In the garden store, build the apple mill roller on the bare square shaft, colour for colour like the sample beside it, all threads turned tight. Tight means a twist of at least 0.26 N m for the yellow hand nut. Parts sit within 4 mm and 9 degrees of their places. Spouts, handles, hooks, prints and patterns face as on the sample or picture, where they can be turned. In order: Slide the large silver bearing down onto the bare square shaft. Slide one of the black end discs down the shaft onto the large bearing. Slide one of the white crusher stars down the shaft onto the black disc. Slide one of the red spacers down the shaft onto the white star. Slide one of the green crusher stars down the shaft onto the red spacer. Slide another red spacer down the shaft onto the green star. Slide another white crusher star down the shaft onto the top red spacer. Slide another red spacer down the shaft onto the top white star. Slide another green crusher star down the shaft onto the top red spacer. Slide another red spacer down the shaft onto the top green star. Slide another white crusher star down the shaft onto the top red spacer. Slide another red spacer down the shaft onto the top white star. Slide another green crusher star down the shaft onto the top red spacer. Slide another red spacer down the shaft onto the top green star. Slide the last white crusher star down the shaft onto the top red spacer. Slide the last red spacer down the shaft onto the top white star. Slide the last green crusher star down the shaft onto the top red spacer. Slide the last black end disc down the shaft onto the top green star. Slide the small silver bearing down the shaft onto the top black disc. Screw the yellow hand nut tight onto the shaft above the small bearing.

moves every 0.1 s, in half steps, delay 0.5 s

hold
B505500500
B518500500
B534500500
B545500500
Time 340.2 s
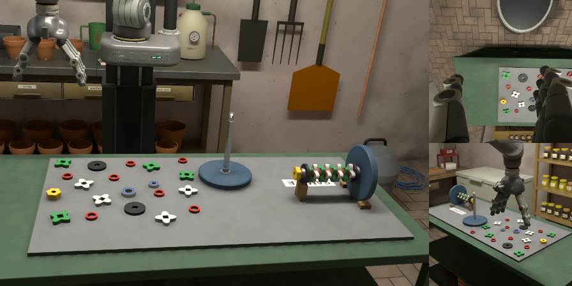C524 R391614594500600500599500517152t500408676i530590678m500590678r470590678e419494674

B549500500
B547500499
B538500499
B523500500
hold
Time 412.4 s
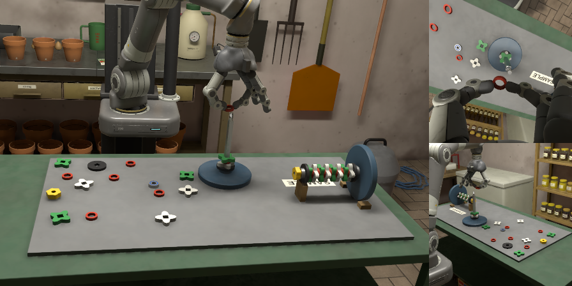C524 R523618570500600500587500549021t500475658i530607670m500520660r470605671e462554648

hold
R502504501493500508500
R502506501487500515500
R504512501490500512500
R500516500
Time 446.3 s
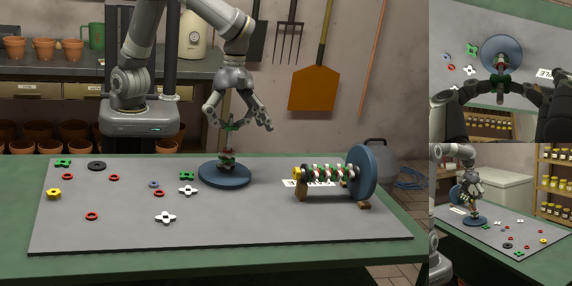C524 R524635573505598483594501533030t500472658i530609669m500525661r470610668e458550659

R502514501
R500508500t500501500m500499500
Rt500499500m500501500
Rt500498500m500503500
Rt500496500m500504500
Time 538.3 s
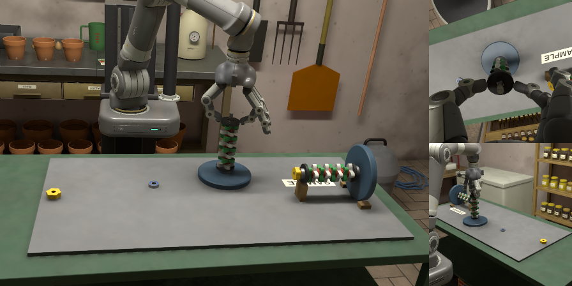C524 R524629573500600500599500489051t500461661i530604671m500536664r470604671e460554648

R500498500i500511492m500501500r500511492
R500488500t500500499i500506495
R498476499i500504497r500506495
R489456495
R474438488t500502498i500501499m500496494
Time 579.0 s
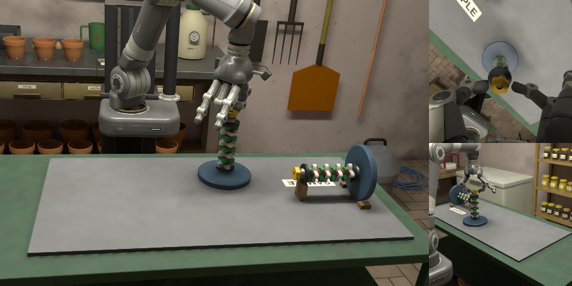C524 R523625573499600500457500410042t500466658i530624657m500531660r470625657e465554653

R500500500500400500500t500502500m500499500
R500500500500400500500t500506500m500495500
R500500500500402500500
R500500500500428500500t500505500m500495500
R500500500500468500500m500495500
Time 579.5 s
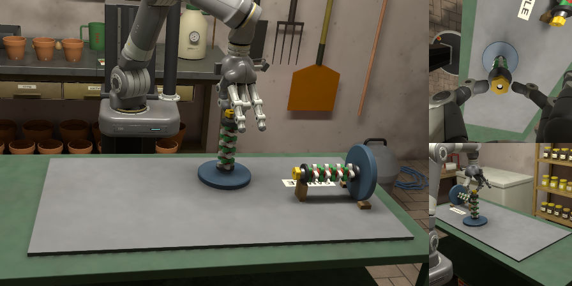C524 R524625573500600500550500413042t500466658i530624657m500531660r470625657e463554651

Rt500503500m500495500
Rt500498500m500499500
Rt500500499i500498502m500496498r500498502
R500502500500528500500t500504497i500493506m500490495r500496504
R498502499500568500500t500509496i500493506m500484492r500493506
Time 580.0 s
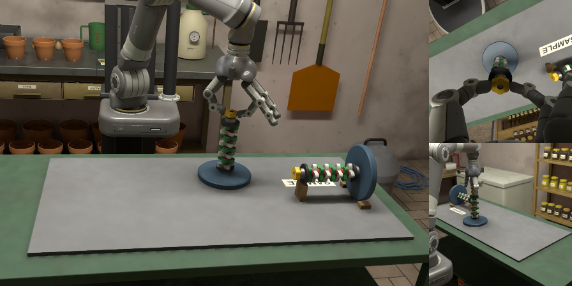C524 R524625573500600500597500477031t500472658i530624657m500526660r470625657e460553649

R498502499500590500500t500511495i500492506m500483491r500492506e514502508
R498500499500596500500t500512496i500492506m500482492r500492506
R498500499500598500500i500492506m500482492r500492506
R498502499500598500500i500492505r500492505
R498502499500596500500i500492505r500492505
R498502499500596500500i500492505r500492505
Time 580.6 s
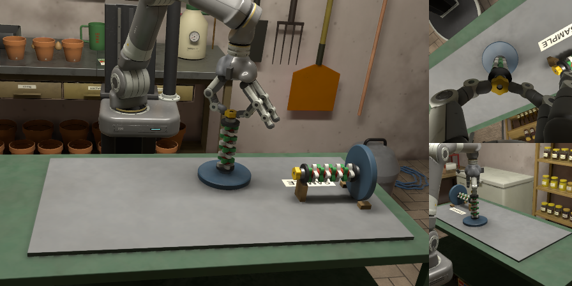C524 R524625573500600500589500454027t500472657i530619662m500523659r470621660e461554649

R498504499500598500500i500492505r500492505
R498504499500596500500i500493504r500492505
R498504499500596500500i500496502r500492504
R498504499500598500500
R498504499500598500500
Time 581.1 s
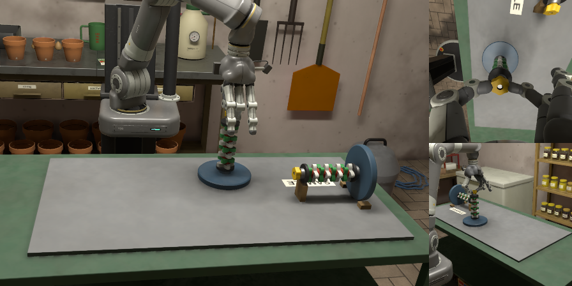C524 R524625573500600500515500401026t500473657i530607670m500523659r470608669e464554651

R498504499500596500500i500498500r500498501
R500504500500596500500
R500504500500596500500i500497501
R500504500500596500500
R500504500500580500500
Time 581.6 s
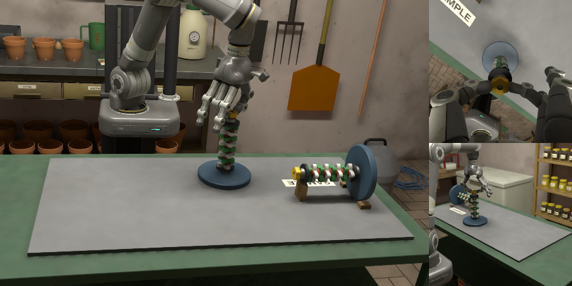C524 R523625573500600500423500437026t500473657i530598675m500523659r470596676e467554653

R498504499500560500500
R498504499500550500500
R498502499500546500500
R500502500500546500500e512504508
R500504500500546500500
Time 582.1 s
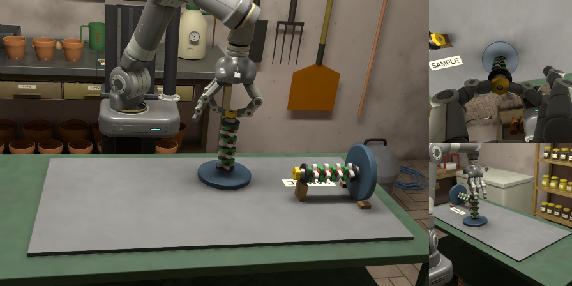C524 R523625573500600500401500515026t500473657i530595676m500523659r470595676e468554655

R500504500500546500500
R498502499502548501500
R500502500502548501500
R500504500500548500500
R498502499500546500500
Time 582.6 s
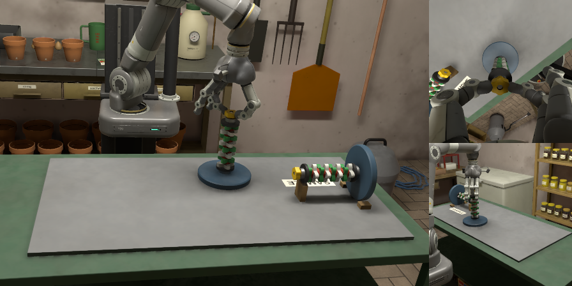C524 R523625573500600500422500562026t500473657i530595676m500523659r470595676e470555657

R500502500500546500500
R500504500500540500500
R498502499500532500500
R498504499499528502500e520504510
R498504499499528502500e543514523
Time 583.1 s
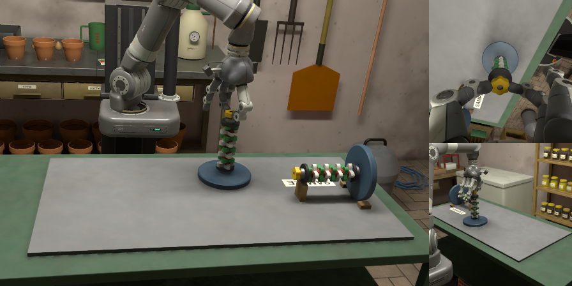C524 R524625573500600500458500591026t500473657i530595676m500523659r470595676e473555658

R498504499500528500500e558524529
R498504499500528500500e563530529
R498504499500532500500e567536526
R498504499500538500500e580550525
R498504499500544500500e588566521
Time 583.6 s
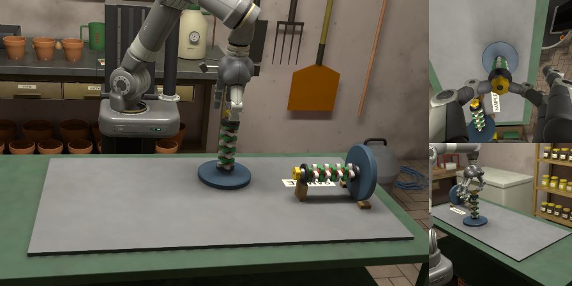C524 R524625573499600500495500600026t500473657i530595676m500523659r470595676e478557661

R498504499500548500500e586574512
R498502499500548500500e579578502
R498502499500548500500e571582493
R500502500500544500500e558576488
R500502500500532500500e537554486
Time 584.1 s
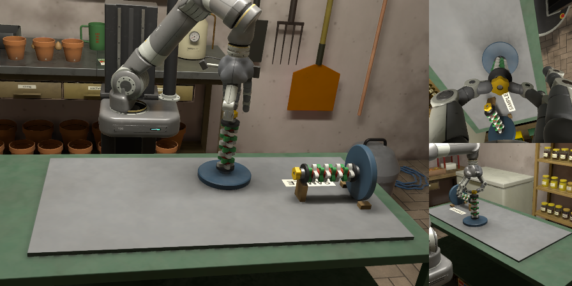C524 R524625573500600500528500596026t500473657i530595676m500523659r470595676e498569668

R500502500500522500500
R498500499500494500500e493488504
hold
hold
R500500500
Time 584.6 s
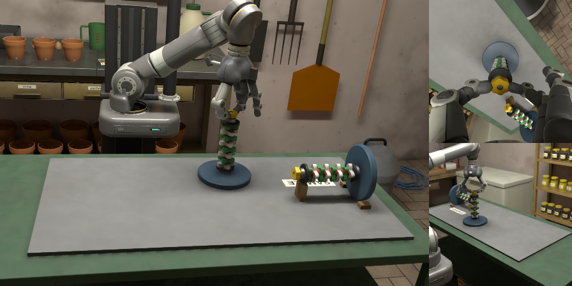C524 R524625573500600499565501576027t500473657i530595676m500523659r470595676e515588667

hold
R500500500500506500500
R500500500500510500500e507512498
R500500500500512500500e511518497
R500500500500514500500
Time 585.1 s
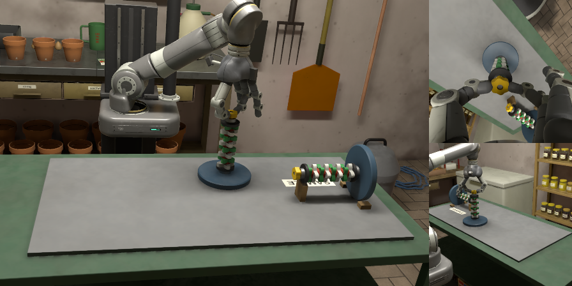C524 R524625573499600500563501578027t500473657i530595676m500523660r470595676e514586667

R500500500500512500500e509516496
hold
hold
Rt500509496m500485493
R498498499t500503499m500494498e507512498
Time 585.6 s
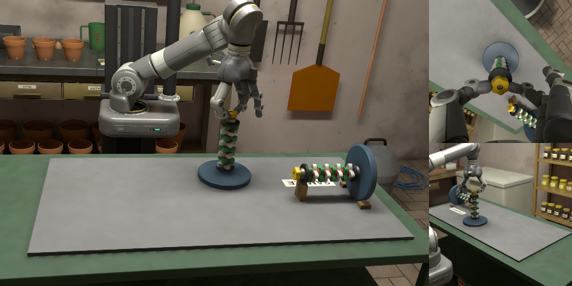C524 R524625573499600500566501576027t500473657i530595676m500523660r470595676e515588667

Rt500499500m500500501
R498498499t500498500m500502500
R498490499t500497500m500502500
R499478502t500496500m500503499e497498495
R496458505t500491502i500513493m500511502r500513493
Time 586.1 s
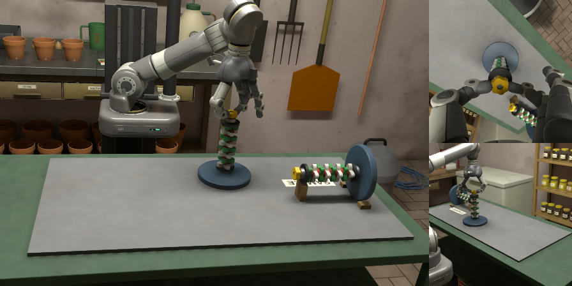C524 R524625573499600500567501574027t500473658i530595676m500523660r470595676e515589666

R490442512t500489508i500520489m500515508r500517491
R475432528i500520488m500511508r500520487
R467432542i500515489r500516489
R461446547i500511491r500513490
R464464546
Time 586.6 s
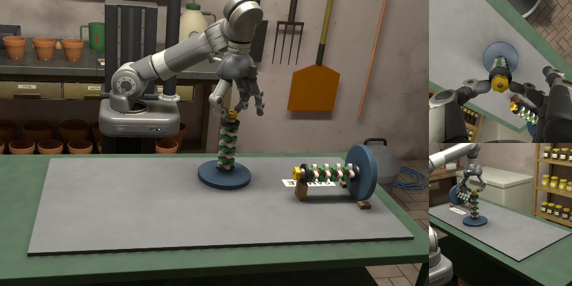C524 R524623573499600500569501572034t500469658i530595676m500527660r470595676e516590665

R473480534i500505496r500503497
R484488520r500503497
R491496508t500499500
hold
Rr500504496
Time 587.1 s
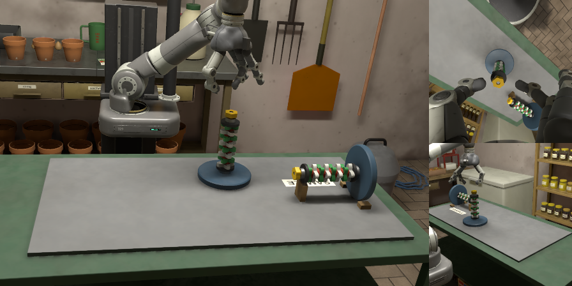C524 R516605583500600499569501572059t500458666i530621660m500541669r470622659e507577674

hold
Rr500504496
Rr500503497
hold
hold
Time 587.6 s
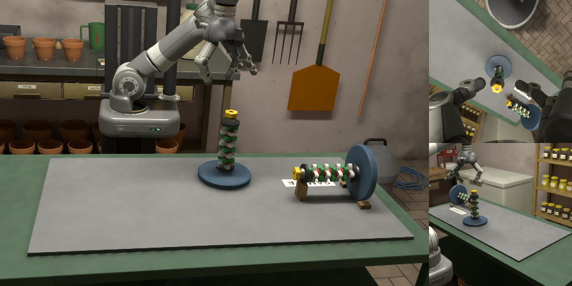C524 R513603587499600499569501572060t500457667i530625657m500540669r470622660e505575677

hold
Rr500503497
hold
hold
Rr500503497
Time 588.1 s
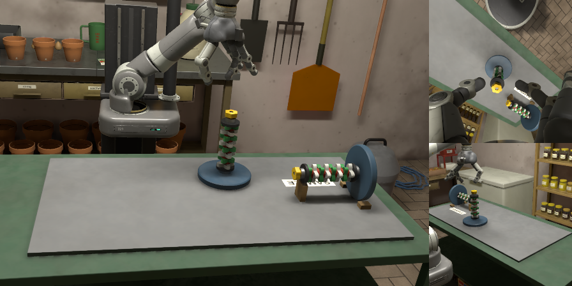C524 R513603587499600500569501572060t500457667i530625657m500540669r470621660e505575677

hold
Rr500503497
Rr500503497
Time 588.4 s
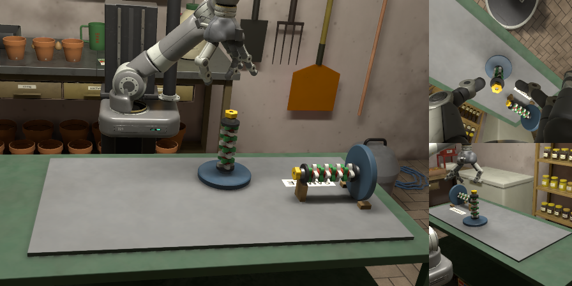C524 R513603587499600500569501572060t500457667i530625657m500540669r470621660e505575677

Rr500503497
Rr500503497
Rr500503497
Rr500504496
hold
Rr500506495
hold
hold
Rr500505496
Rr500505496
Rr500505496
Rr500504496
done
